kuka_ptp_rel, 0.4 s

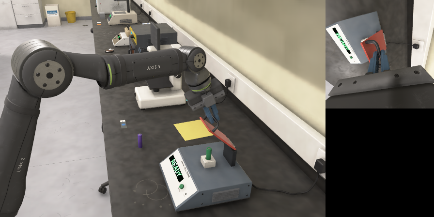R joints 68 35 59 -9 64 -66, 251 -657 267, 1 -39 -92, 0 -92 39, 9. Camera -505 -314 734, 86 -20 -47, -23 -97 -1

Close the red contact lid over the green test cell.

PTP_REL {A1 -1.18, A2 -2.93, A3 9.90, A4 -0.59, A5 -5.39, A6 2.64}
GRIP(6.9)
